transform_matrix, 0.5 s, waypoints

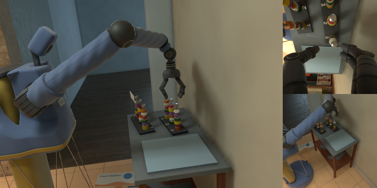R 830 17 257, 1 -2 -100, 100 0 1, 65, tips 0 -44 177, 15 42 178, -15 44 178. Base. Camera 556 -1370 736, 5 95 -31, 99 -8 -9
matrix: -0.004 1.000 0.011 0.830 1.000 0.004 -0.017 0.017 -0.017 0.010 -1.000 0.257; gripper: 0.065; thumb: 0.000 -0.044 0.177; index: 0.015 0.042 0.178; middle: -0.015 0.044 0.178
base: 0.000 0.000 0.000

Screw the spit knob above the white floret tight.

matrix: -0.325 0.945 0.036 0.801 0.944 0.326 -0.057 0.023 -0.065 0.016 -0.998 0.276; gripper: 0.069; thumb: 0.000 -0.046 0.177; index: 0.015 0.045 0.178; middle: -0.015 0.047 0.178
